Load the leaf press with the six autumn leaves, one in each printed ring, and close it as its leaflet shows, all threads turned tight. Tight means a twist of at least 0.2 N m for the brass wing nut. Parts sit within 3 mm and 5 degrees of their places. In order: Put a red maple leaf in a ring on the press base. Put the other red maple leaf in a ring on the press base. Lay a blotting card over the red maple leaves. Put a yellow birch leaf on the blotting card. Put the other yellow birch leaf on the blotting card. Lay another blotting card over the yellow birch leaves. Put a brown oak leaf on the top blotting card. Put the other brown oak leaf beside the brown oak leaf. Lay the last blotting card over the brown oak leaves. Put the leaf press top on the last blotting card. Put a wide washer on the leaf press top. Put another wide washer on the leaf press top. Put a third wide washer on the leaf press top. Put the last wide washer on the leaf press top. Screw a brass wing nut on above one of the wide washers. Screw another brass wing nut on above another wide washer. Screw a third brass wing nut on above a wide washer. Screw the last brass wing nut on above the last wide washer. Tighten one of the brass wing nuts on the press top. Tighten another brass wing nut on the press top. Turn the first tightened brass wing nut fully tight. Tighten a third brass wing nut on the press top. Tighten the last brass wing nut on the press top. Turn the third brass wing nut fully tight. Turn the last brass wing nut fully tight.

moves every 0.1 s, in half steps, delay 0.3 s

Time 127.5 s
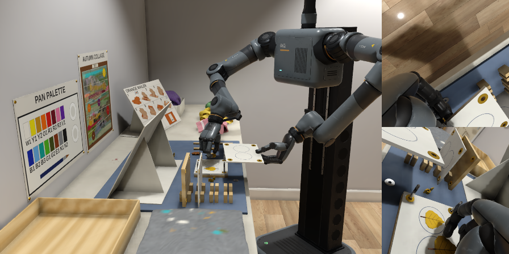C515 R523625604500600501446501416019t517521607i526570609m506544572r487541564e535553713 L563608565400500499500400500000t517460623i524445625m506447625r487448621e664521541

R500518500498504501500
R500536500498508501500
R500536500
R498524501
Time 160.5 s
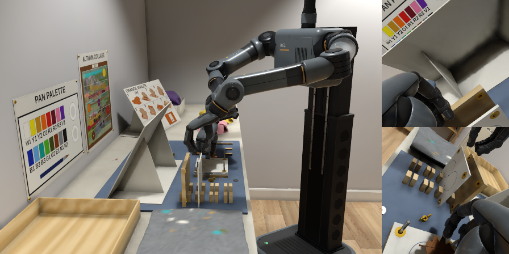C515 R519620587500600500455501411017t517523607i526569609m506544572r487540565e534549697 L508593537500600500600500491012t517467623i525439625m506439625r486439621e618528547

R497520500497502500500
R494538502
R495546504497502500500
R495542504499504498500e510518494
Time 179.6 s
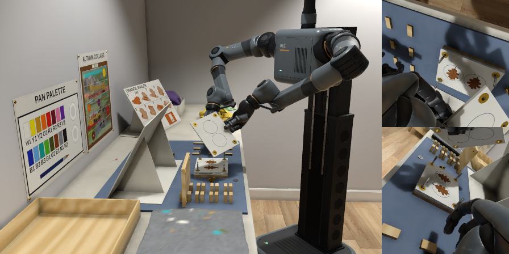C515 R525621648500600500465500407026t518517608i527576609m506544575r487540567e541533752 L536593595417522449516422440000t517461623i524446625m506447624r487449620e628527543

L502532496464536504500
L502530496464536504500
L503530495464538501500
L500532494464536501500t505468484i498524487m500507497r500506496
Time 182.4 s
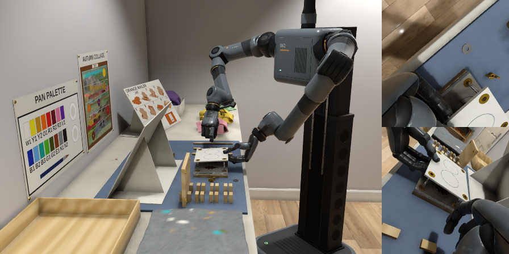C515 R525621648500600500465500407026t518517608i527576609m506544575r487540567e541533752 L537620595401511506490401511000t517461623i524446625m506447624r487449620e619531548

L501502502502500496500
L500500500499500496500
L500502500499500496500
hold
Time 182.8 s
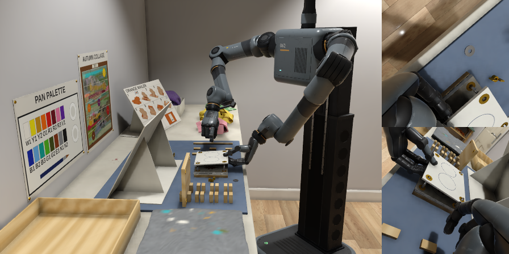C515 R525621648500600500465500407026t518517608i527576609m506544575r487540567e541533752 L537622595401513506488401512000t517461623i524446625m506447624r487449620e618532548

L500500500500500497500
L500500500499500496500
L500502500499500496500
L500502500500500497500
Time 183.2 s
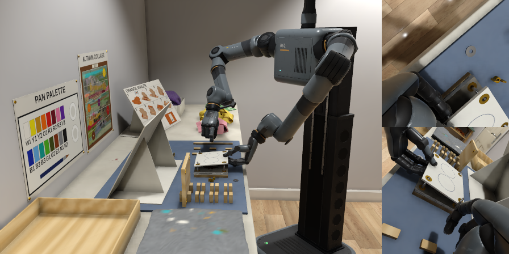C515 R525621648500600500465500407026t518517608i527576609m506544575r487540567e541533752 L537622595401515506486402512000t517461623i524446625m506447624r487449620e617531548

L500500500500500497500
L500500500
hold
hold
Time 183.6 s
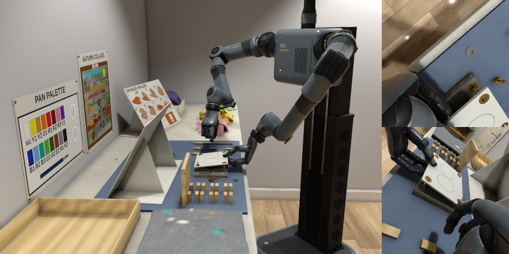C515 R525621648500600500465500407026t518517608i527576609m506544575r487540567e541533752 L537623595402518506483402512000t517461623i524446625m506447624r487449620e616530549

hold
Lt502483493i499513494m500504498r500502499
Lt500499500i500501500m500501500r500501500
Lt500501500i500499500m500499500r500499500
Lt500501500i500498500m500498500r500498500
Lt500501499i500498499m500497499r500497500
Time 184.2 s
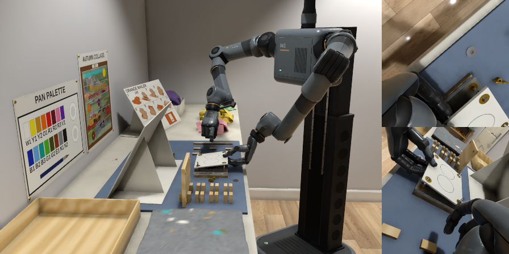C515 R525621648500600500465500407026t518517608i527576609m506544575r487540567e541533752 L537623595402518506482402512000t517462623i524446625m506447625r487449620e616530549

Lt500502500i500498500m500497500r500497500
Lt500505500i501495500m500492500r499493500
Lt500504500m500491501r499493501
Lt500502500m500491501
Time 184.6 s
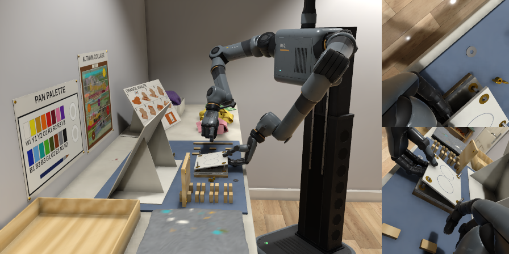C515 R525621648500600500465500407026t518517608i527576609m506544575r487540567e541533752 L537623595402518506482402512003t517464623i524444624m506446624r487446620e616530549

Lm500491502
Lm500491502
Lm500491503
L499502498499500493500m500491503
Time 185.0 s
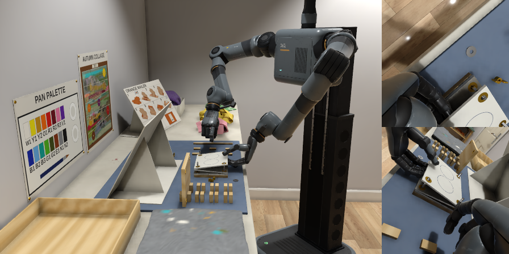C515 R525621648500600500465500407026t518517608i527576609m506544575r487540567e541533752 L537622595402518506483402512011t517468623i525439625m506442623r486439621e616529549

L497502500499500480500m500491503
L496500501497500471500m500491503
L494498502496500467500m500491503
L497498503496500467500e457448524
L498498501498500470500m500497502e472462516
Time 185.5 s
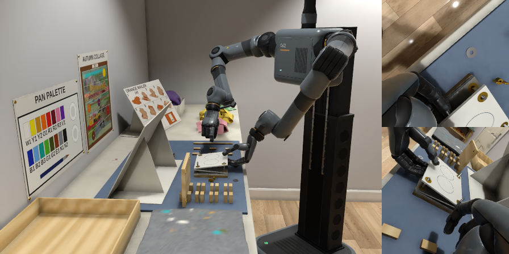C515 R525621648500600500465500407026t518517608i527576609m506544575r487540567e541534752 L537623595404527506474404513012t517468623i525439625m506440623r486439621e611523550

L504500502499500474500m500499501e480472514
L507498499497500479500m500500501e483478514
L513502500497500481500m500504499
L514504501497498481500m500505498e486486512
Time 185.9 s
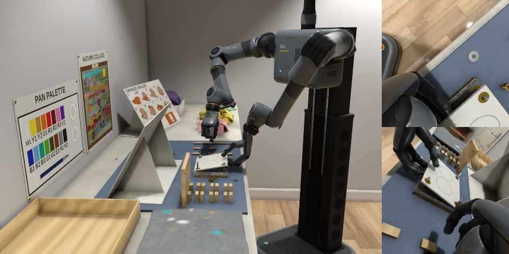C515 R525621648500600500465500407026t518517608i527576609m506544575r487540567e541533752 L537623595412548505453413515015t517468623i525438625m506433626r486439621e605514554

L511510501498500486500e492500506
L508522501499500490500e499518498
L512514498m500501500e506516495
L520484496e513490491
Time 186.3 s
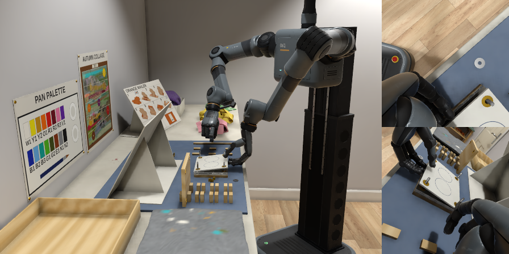C515 R525621648500600500465500407026t518517608i527576609m506544575r487540567e541533752 L539624595420560504442421516013t517468623i525438625m506437625r486439621e603512556

L525450495500498503500e524462485
L522424495501496504500
L515428493509488511500
L504452486518476521500
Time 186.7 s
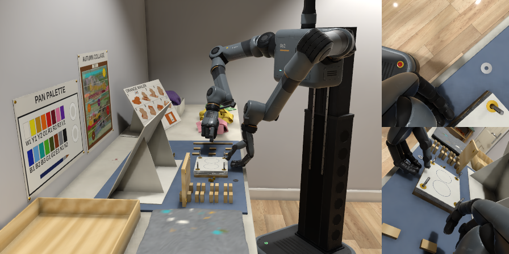C515 R525622648500600500465500407026t518517608i527576609m506544575r487540567e541534752 L542625594422562504439422517013t517468623i525439625m506439625r486439621e604513554

L494472481525466529500
L489480478527462532500
L490482479527462532500
L492484481526464533500
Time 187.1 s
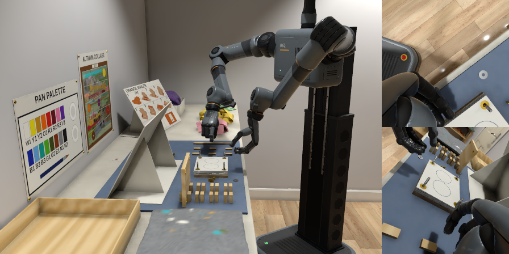C515 R525621648500600500465500407026t518517608i527576609m506544575r487540567e541533752 L545610592415553499447415502013t517468623i525439625m506439625r486439621e618508546

L490484482526464533500
L492484481527464532500
L489482481526462530500
L485482479526462528500
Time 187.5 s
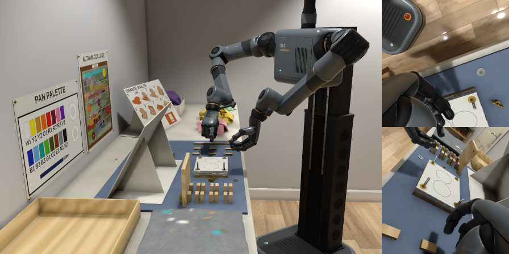C515 R525621648500600500465500406026t518517608i527576609m506544575r487540567e541533752 L542606588407533482472408472013t517468623i525439625m506439625r486439621e631519542

L475480474529460522500
L466480469533460514500
L456480464535460507500
L451480461538460502500
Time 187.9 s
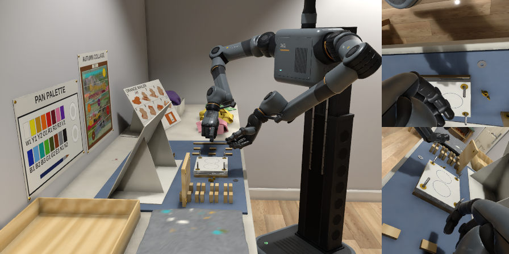C515 R525621648500600500465500407026t518517608i527576609m506544575r487540567e541533752 L539601583410520461502413450013t517468623i525439625m506439625r486439621e639528541

L449478459540462497500
L448478458539462496500
L450478456539462496500
L448478458539462496500
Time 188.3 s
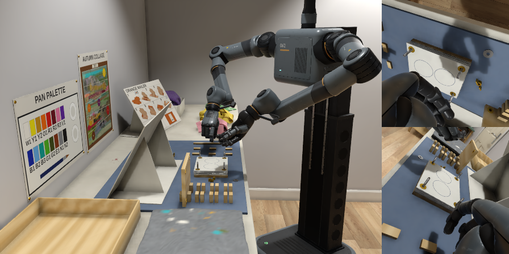C515 R525621648500600500465500407026t518517608i527576609m506544575r487540567e541533752 L530597574424530442524430433013t517468623i525439625m506439625r486439621e636528541

L450478456539462496500e468482506
L448478455539460496500e467480507
L447478453537460497500
L448478455539462496500
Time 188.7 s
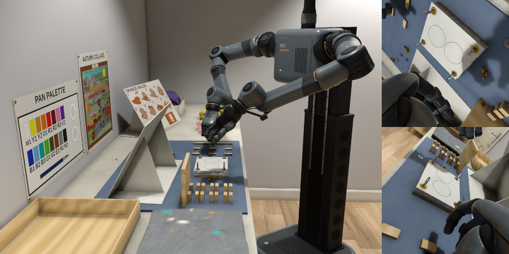C515 R525621648500600500465500407026t518517608i527576609m506544575r487540567e541533752 L519594564444550434543450425013t517468623i525439625m506439625r486439621e629525543

L452480457540462497500
L456484458540462497500
L463492463539462496500
L470496468539460496500
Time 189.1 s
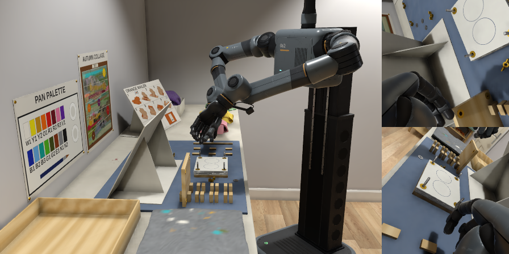C515 R525621648500600500465500407026t518517608i527576609m506544575r487540567e541534752 L510590555462568437561467428013t517468623i525439625m506439625r486439621e623523544

L477504473539460496500
L484508475537462497500
L485510476537462497500
L484510475539462496500
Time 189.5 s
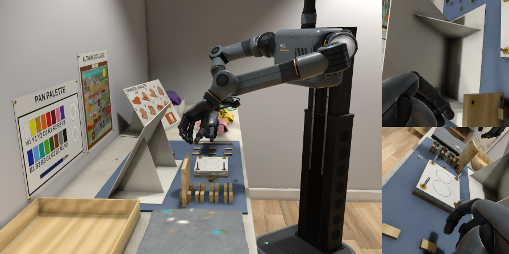C515 R525621648500600500464500407026t518517608i527576609m506544575r487540567e541533752 L502589547481585451580485442013t517468623i525439625m506439625r486439621e616523548

L484510475539462496500
L485510476537462497500
L487510479531466497500
L491508484524474498500
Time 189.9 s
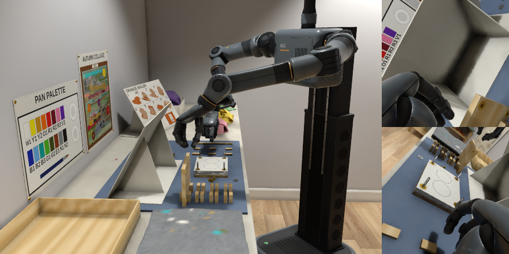C515 R525621648500600500465500407026t518517608i527576609m506544575r487540567e541533752 L499591542494596474593496464013t517468623i525439625m506439625r486439621e611526551

L494504490514484498500
hold
hold
hold
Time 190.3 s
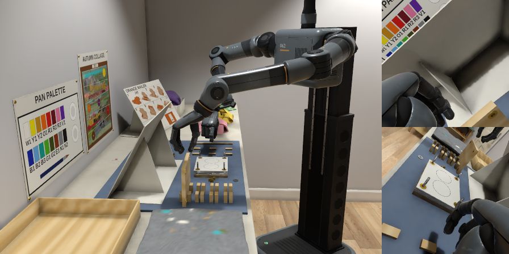C515 R525622648500600500465500407026t518517608i527576609m506544575r487540567e541534752 L496593539500600498599500488013t517468623i525439625m506439625r486439621e605529555

hold
hold
L502516496501500502500
L502532493e494510508
L502538493
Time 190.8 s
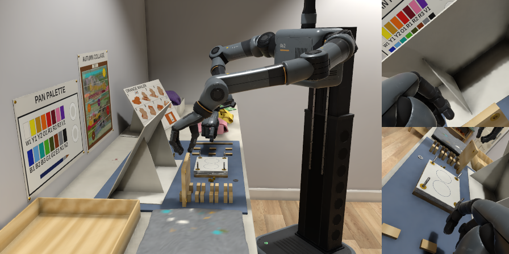C515 R525621648500600500465500407026t518517608i527576609m506544575r487540567e541533752 L496593538501600500600499490013t517468623i525439625m506439625r486439621e604530556

L500534497
L502532499
L501526502
L500514500
